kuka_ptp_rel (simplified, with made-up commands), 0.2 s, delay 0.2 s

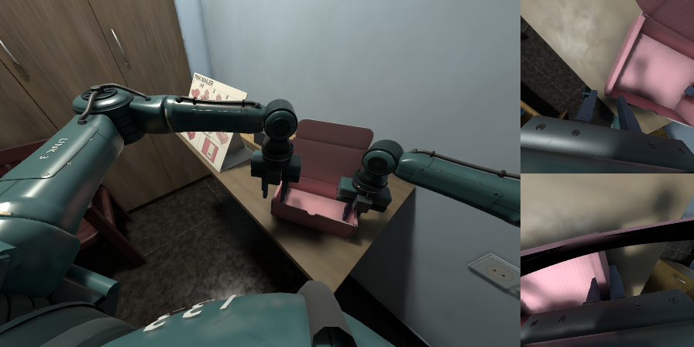R joints 82 36 -89 98 83 -88 68, 467 -140 17, 0 0 -100, -11 -99 0, 9. L joints 97 29 -94 104 96 -88 79, 424 75 91, -1 0 -100, 6 -100 0, 36. Torso joints 366. Base. Camera 110 23 438, 73 21 -65, 28 -96 0

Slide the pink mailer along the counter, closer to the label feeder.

R: PTP_REL {A1 -0.12, A2 -2.50, A3 0.68, A4 -6.01, A5 0.38, A6 -0.37, A7 3.47}
R: GRIP(4.1)
L: PTP_REL {A1 0.14, A2 0.08, A3 0.16, A4 -1.34, A5 0.22, A6 -0.35, A7 0.10}
L: GRIP(38.6)
